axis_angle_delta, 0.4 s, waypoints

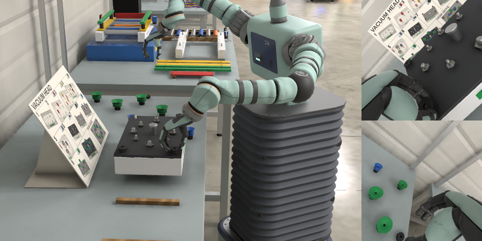R 470 -288 218, 0 0 -100, 64 -77 0, 38, tips 12 14 104, 20 64 106, 6 65 105. L 638 399 120, -1 0 -100, -92 39 1, 20, tips 15 -23 104, 20 -55 105, 6 -57 105. Base. Camera 1134 1682 750, -35 -86 -37, -93 37 0

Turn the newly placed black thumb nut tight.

right position: 0.1 0.0 0.0; thumb: 0.0 0.0 0.0; index: 0.0 0.0 0.0; middle: 0.0 0.0 0.0
left position: 0.2 0.2 0.0; rotation: -0.01 -0.01 -1.00 26.6; gripper: 0.5; thumb: 0.1 -3.1 -1.4; index: -0.2 1.7 -0.6; middle: -0.1 1.4 -0.6
base: 0.0 0.0 0.0
